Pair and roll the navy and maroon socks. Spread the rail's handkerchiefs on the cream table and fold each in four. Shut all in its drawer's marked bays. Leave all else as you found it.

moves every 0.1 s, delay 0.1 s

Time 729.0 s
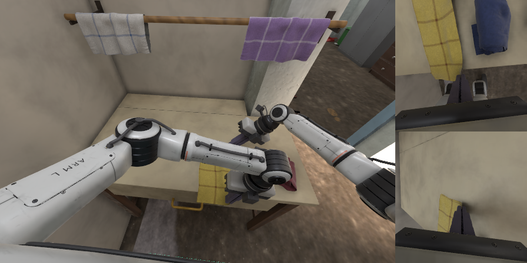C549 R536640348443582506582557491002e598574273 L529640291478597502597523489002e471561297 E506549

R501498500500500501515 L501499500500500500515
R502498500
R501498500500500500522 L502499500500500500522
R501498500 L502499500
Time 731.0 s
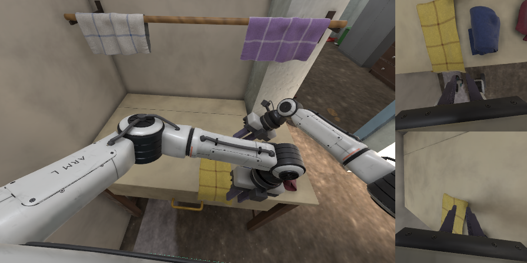C549 R539633347443582506581557491029e602572272 L532633290478597502597522489029e473558297 E506549

R503490496496509499500e511494496 L497492502503511497500
R503490494496511499503 L495492503504513497503
R502489491495511500500 L492491503504515497500e486489509
R501489489494512500503 L489491503503516497503e483488510
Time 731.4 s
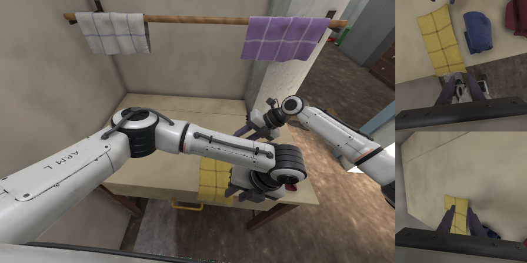C549 R540628346445583510580556477037e607570270 L531629291482598510595520475037e470555300 E506549

R501490487495512499500 L486492504504516497500
R500491484495512499503 L485493504504516497503
R500490482494513500500 L483493504504516497500
R499491481494513500504 L482493504504516497503
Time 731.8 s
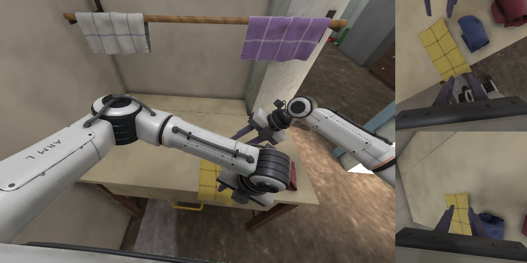C549 R541624341447584513575553461043e612568265 L526626292490598519588518456043e461551304 E506549

R499493480494513500500 L482494504504517497500
R499494480494513500503 L483495503504517497504
R499495480494513500500 L484496503504517497500
R498497480493513500500 L486498503504517497500
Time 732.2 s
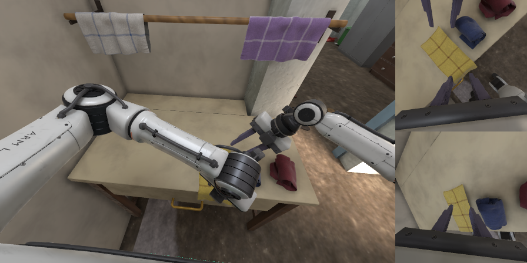C549 R540620331451586516564548440050e618567260 L518622294502596527573517433050e449547307 E506549

R498499482495512502500 L488499502504517496500
R498500482497511505500 L489499502505516494500e468492500
R497500482497511506500 L489499502505516493500
R496499482497511506500 L490500502505516494500
